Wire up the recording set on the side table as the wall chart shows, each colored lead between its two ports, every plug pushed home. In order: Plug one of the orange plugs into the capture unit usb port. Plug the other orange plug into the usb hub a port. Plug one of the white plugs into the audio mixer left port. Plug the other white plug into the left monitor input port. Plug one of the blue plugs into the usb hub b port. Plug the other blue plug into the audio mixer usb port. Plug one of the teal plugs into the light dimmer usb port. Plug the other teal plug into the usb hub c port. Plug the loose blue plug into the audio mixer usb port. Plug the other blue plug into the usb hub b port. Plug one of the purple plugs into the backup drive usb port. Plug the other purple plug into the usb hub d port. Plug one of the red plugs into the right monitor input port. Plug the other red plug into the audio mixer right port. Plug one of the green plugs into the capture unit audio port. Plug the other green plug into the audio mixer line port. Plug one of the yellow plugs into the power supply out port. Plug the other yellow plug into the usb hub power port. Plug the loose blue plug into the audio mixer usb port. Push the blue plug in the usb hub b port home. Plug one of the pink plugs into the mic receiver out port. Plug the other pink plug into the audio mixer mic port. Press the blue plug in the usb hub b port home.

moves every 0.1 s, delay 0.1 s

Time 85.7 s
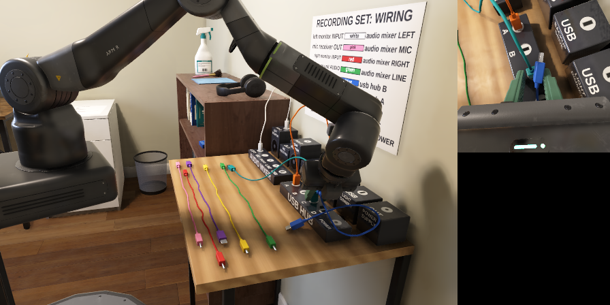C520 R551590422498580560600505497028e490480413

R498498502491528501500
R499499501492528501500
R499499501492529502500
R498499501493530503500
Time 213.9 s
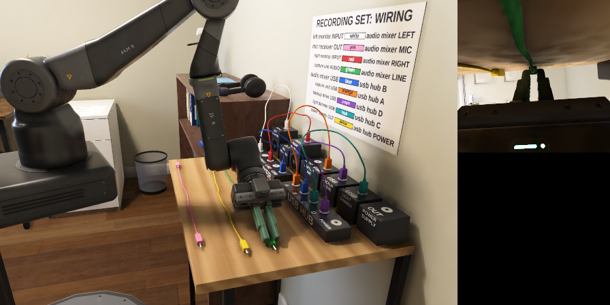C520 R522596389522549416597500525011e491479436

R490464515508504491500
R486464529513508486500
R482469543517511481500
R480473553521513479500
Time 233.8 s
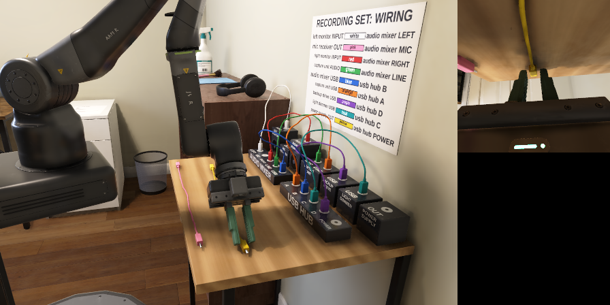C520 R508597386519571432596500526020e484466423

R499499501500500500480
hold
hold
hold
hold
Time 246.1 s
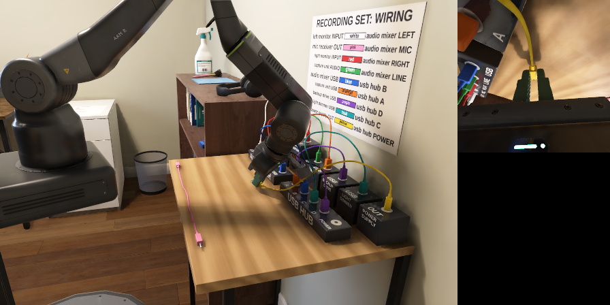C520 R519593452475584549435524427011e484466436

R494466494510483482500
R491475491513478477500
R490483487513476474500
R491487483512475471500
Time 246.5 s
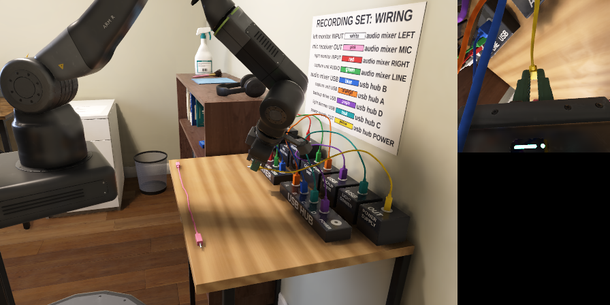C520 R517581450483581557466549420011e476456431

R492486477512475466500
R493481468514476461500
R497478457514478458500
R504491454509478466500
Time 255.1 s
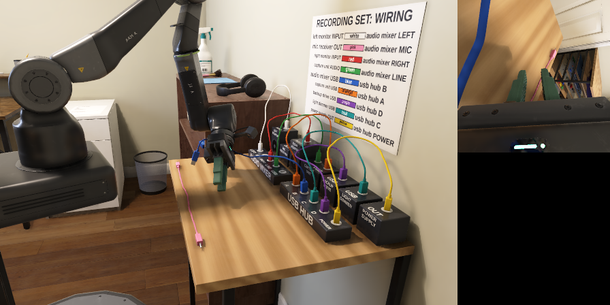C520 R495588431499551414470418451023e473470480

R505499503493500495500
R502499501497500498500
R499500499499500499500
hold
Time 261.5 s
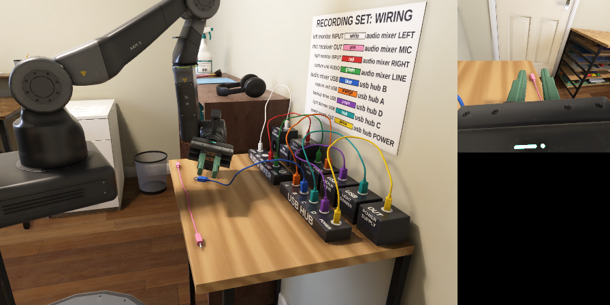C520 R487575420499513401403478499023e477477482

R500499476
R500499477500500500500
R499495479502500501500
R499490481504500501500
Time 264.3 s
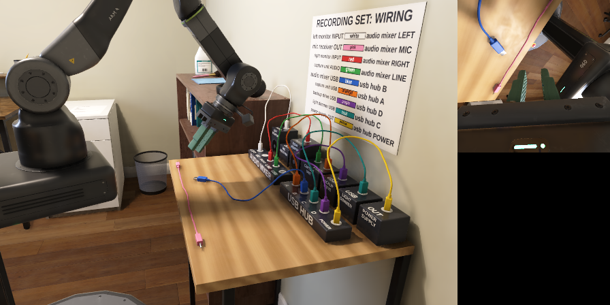C520 R476575461438578491460458418023e464449463

R508517511534497524500
R506517508528499519500
R503516505519500511500
R500514502510500505500
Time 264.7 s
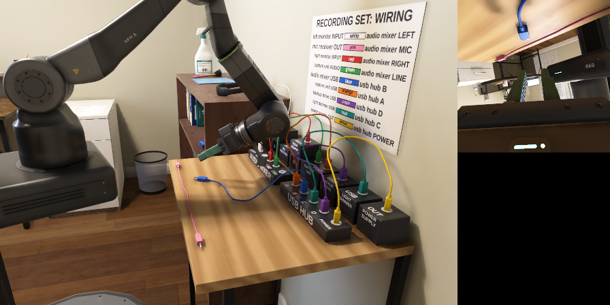C520 R480582466414548519474492404023e484472458

R498508500504500502500
R499503500
hold
hold
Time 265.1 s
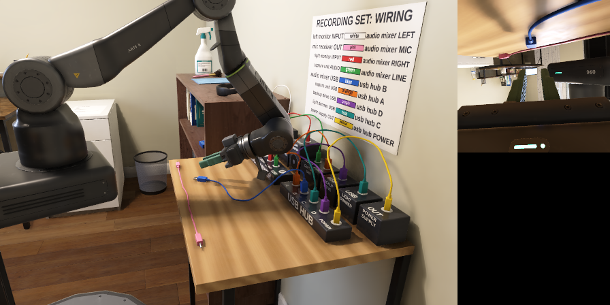C520 R480586466412542523475500403023e488478457

R498505500
R497510500
R497518501
R496522501
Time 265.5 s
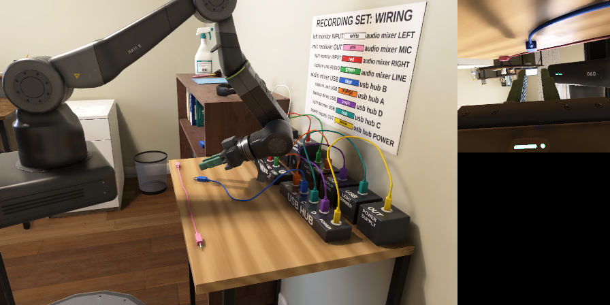C520 R480588466412542523475500403023e489480457

R496520501
R498513500
R498507500
hold
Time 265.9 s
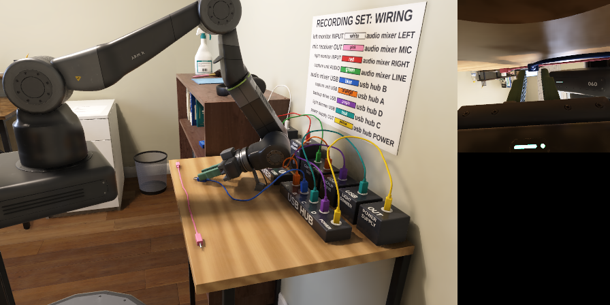C520 R479596466412542523475500403023e491487458

hold
R499499500500500500477
hold
hold
hold
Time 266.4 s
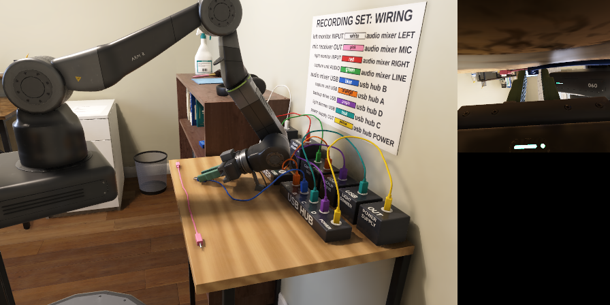C520 R479597466412542523475500403021e492487458

hold
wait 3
R498494500498500498500
R498488500496501496500
R498479501491502493500
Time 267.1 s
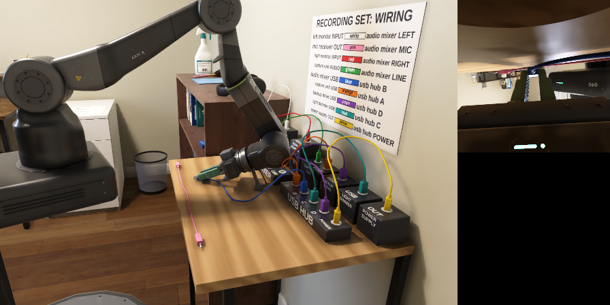C520 R478595466413544522474498403015e491486458

R499473501485504489500
R506473501479506483500
R514478501475508479500
R519482501474511477500
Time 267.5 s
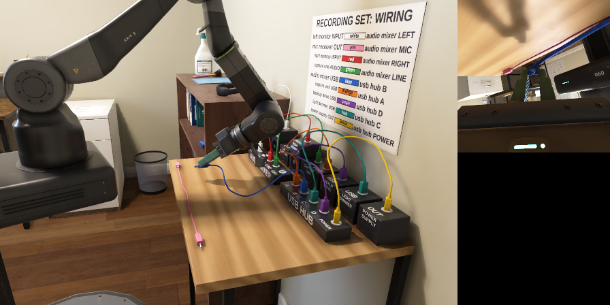C520 R479586467422560517468484407015e481468459

R521485501475512475500
R521487501477513474500
R521487501478514473500
R521486500480516472500
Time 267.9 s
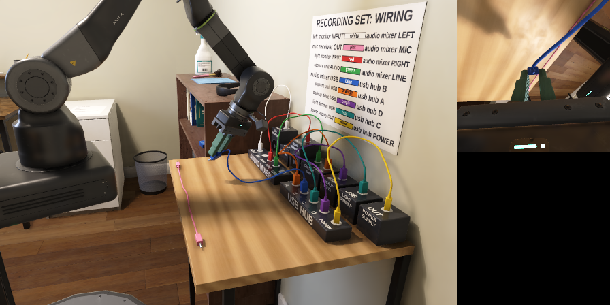C520 R489579467454589498440467427015e466451463

R522487500481516471500
R525490499482516472500
R529494499483517473500
R530498499485516478500
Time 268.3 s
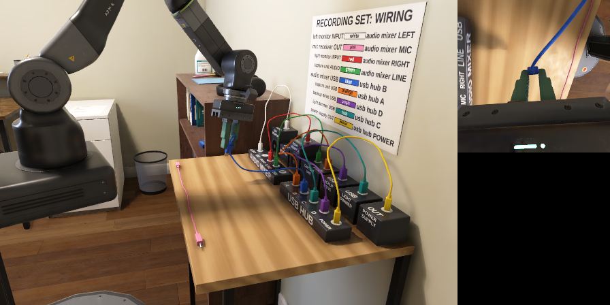C520 R500574467490597478414481453015e454443467

R528502499488513483500
R521503498491509489500
R513502498494505493500
hold
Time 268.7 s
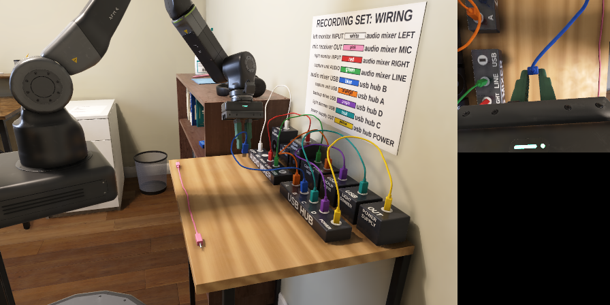C520 R511575467506593463405494470015e455446472

R500500499499501499500
hold
hold
R505502499
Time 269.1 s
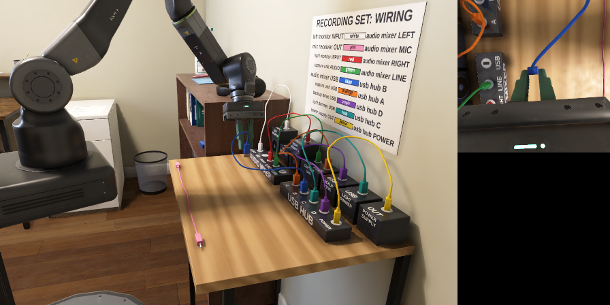C520 R511575466507592462404496472015e456447473

R513505499500500499500
R523509500499501498500
R532511501499501497500
R536512503499501497500
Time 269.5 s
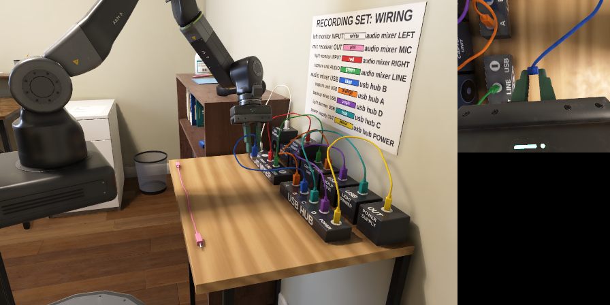C520 R519578466508592461404497473015e460450474

R535511503499501497500
R533509504
R529508505
R520509504
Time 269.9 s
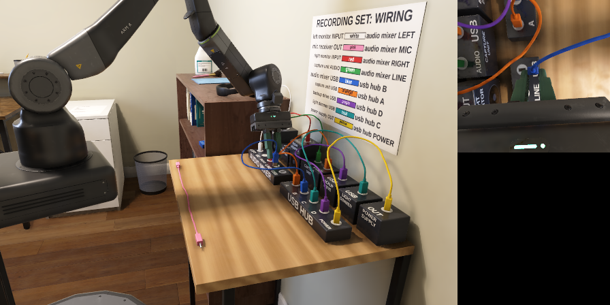C520 R534583468510591460404499474015e468460475

R510509502
R503506500
hold
hold
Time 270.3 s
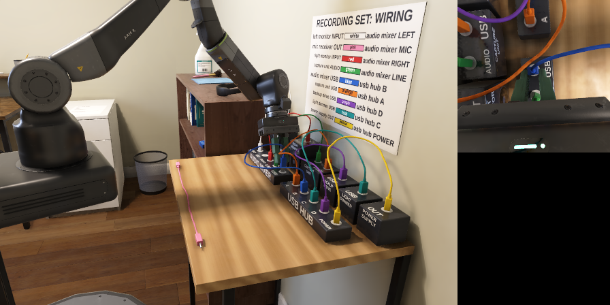C520 R538586469510591460404499474015e472465476

hold
hold
R499501500
R498502500
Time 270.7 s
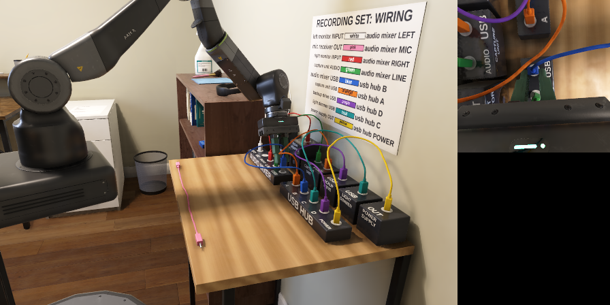C520 R538586469511591460404499474015e472465476

R499504500
R499504500
R499505500
R499505500
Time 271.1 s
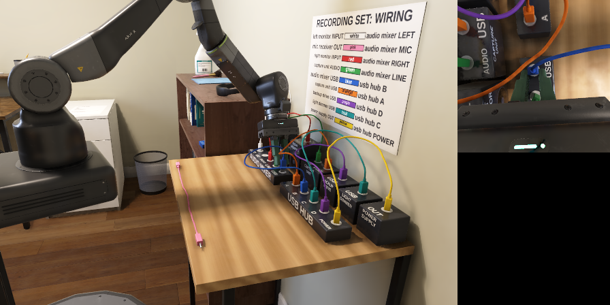C520 R538588469511591459404500473015e473466476

R499506500
R499507500
R498508500
R498509500
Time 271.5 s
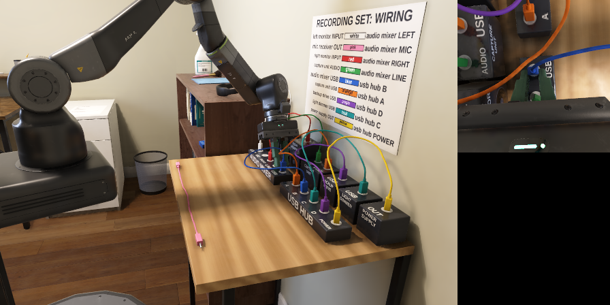C520 R538589469511590459404500474015e474467477

R498509500
R498509500
R499512500
R499500500
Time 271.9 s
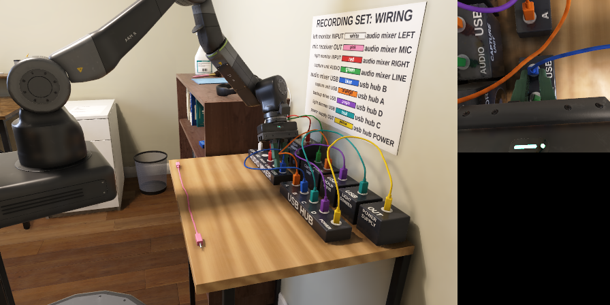C520 R538590469511590458404500474015e474468477

hold
R499500500501500500500
hold
hold
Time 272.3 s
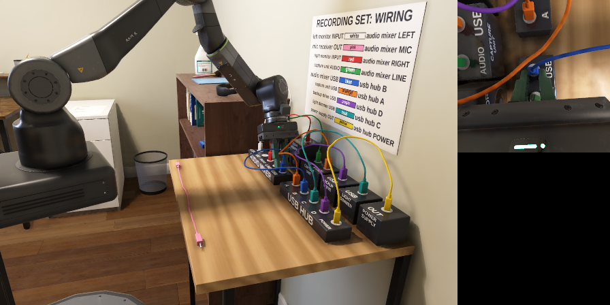C520 R538590469511590459404500474015e474468477

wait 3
R499500500501500500514
R499500500502500500512
hold
hold
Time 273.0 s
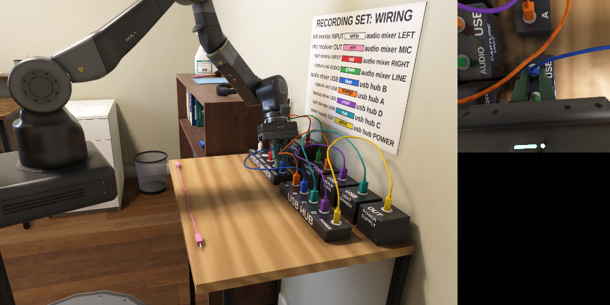C520 R538590469511591460404500474015e474468477

hold
hold
R498495501500500500503
R497489504
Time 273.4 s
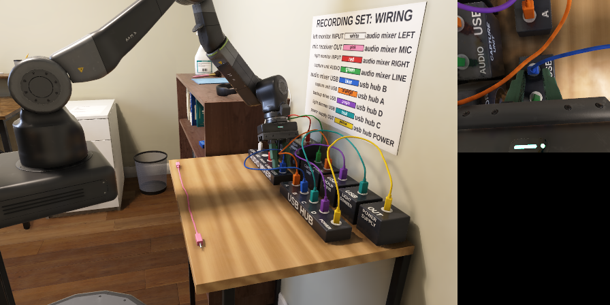C520 R538590469511591460404500474027e474467477

R492479507
R484467508500498501500
R476457506501495501500
R468453502502493502500
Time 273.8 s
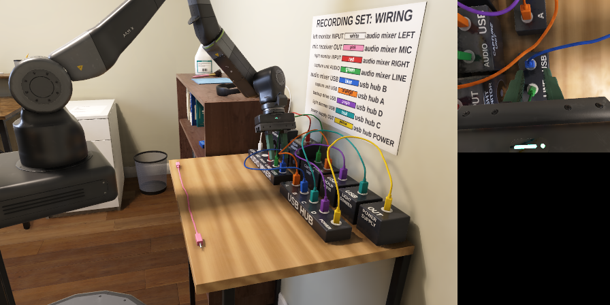C520 R535582471511591460404500472030e469461477

R467458494502487503500
R471470485504479503500
R475480477505471504500
R477485470505465503500
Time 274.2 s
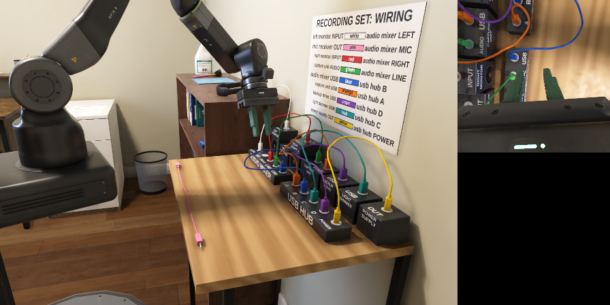C520 R522565470516593467411498454030e454443470

R482489466504461502500
R488492465503460501500
R502496465502462500500
R519501466501466499500
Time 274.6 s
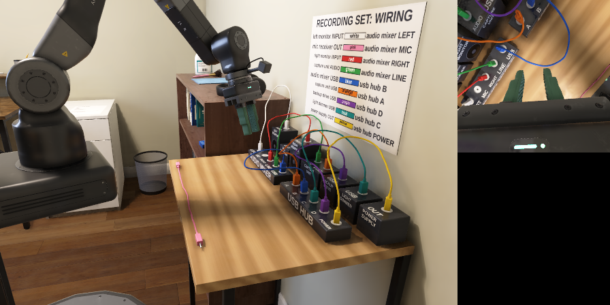C520 R515560456526595485449500414030e444432456

R532506467500469499500
R541509468499470499500
R545510469499471499500
R539510473499475498500
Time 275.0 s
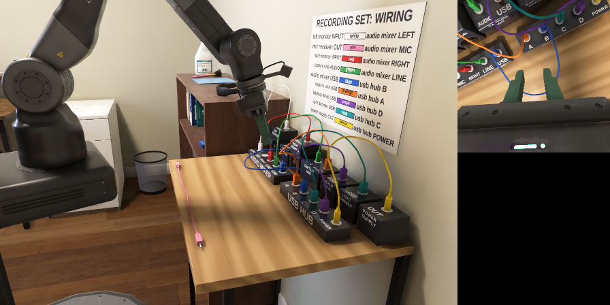C520 R527563442531595499494501400030e451435446

R529509480499480498500
R515509489499487498500
R506510496499492498500
hold
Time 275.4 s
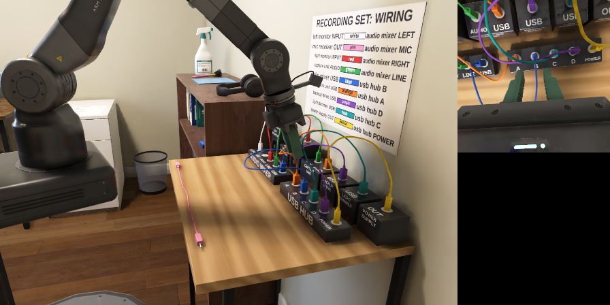C520 R540567433532594508523500403030e461441439

R499501500
hold
hold
R501506501
R504513502
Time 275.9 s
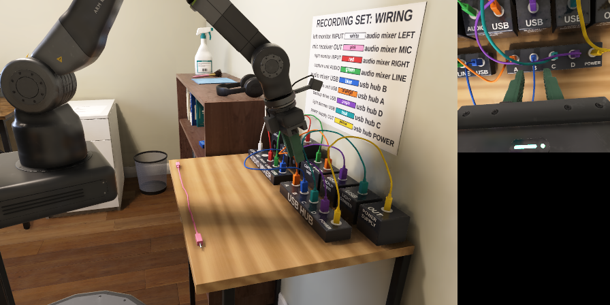C520 R540569432533594509526500404030e463442439

R507521503
R508527503
R509530503
R509528503
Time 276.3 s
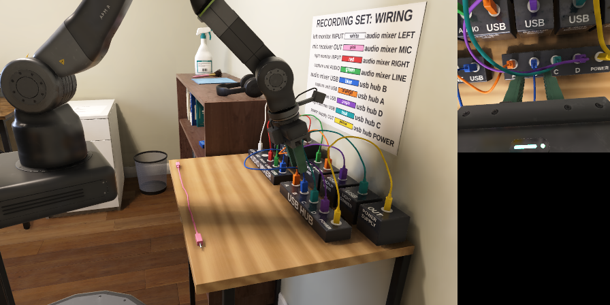C520 R543578433533594508526500404030e469448440

R507523502
R505516502
R502508501
hold
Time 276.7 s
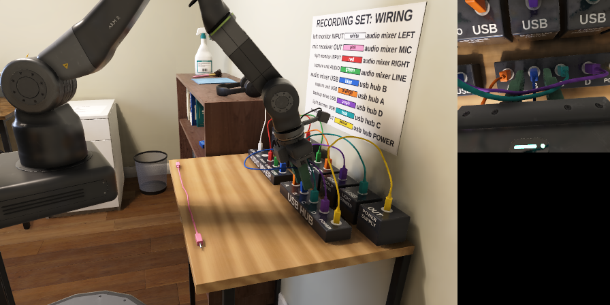C520 R547588434533594508526500404030e476456441

hold
R499499500500500500470
hold
hold
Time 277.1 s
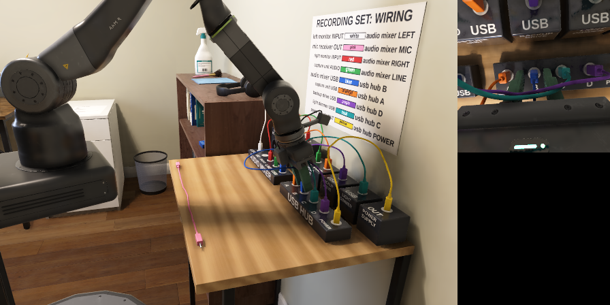C520 R547589434533594509526500404030e477457441

hold
hold
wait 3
R499500500
R499502500
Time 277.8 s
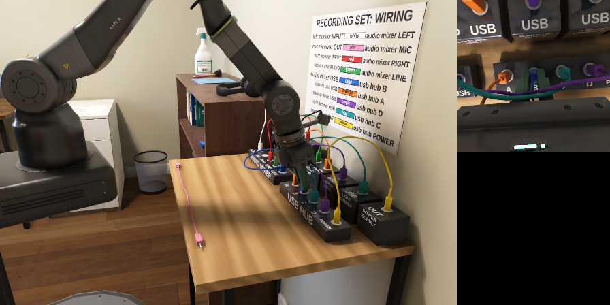C520 R548589434533594508526500404011e477457441

R499504500
R499507500
R499509500
R499510500
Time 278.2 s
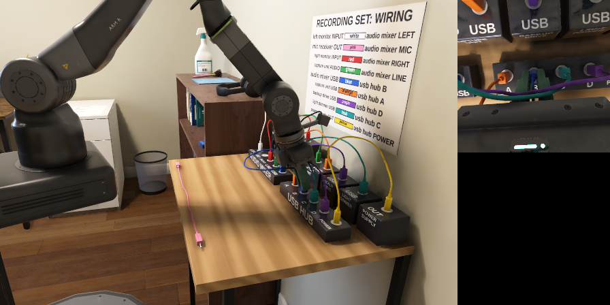C520 R548589434533594509526500404011e477457441

R499510500
R499500500
hold
hold
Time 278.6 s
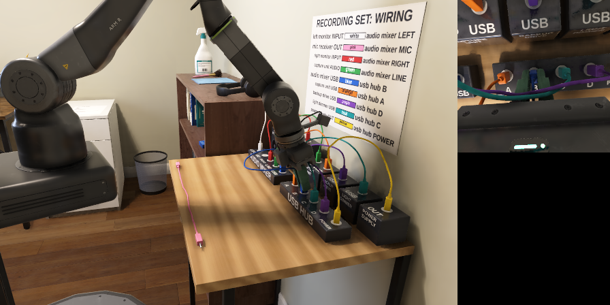C520 R548589434533594509526500404011e477457441

hold
hold
hold
R499500500500500500516
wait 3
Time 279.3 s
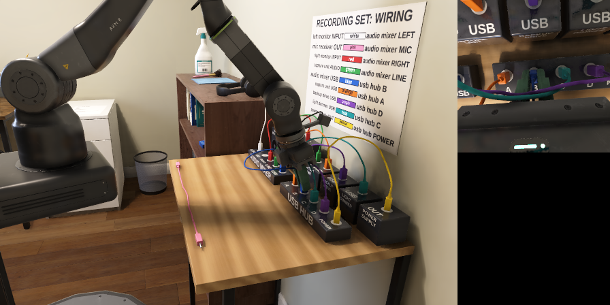C520 R548589434532594509526500404014e477457441

hold
hold
R497495500500500499493
R495488500
R491475498
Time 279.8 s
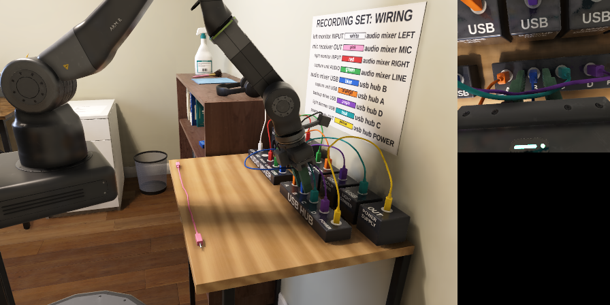C520 R547589434533594509526500404027e477457441

R486461497
R481452495500500500507
R477450493499499500500
R471458489496496501500
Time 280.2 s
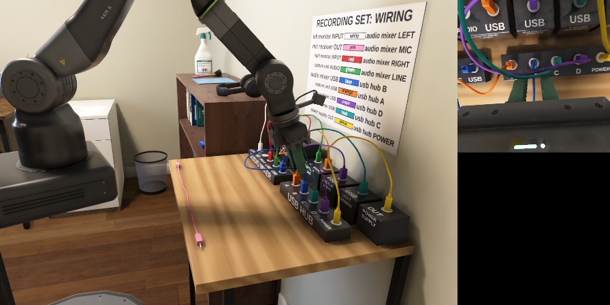C520 R542574433533594509526499404020e467446439

R463472483491492502500
R456489477484485504500
R452501472477476508500
R451509470472470512500
